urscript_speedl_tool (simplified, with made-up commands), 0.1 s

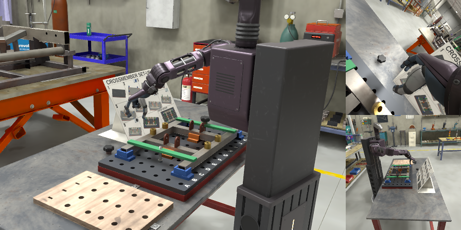R -131 456 1403, 1 100 1, -95 0 31, 48, tips 12 9 104, 20 70 105, 5 70 105, -8 33 56, -18 33 50. Base. Camera 588, 1 31 95, 100 -3 0

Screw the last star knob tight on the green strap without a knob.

speedl(in_tool([0.140, 0.194, 0.050, 0.00, 0.00, 0.00]), a=5)
rq_move(100)
set_thumb([0.000, 0.000, 0.000])
set_index([0.000, 0.000, 0.000])
set_middle([0.000, 0.000, 0.000])
set_ring([0.000, 0.000, 0.000])
set_little([0.000, 0.000, 0.000])
set_base([0.000, 0.000, 0.00])
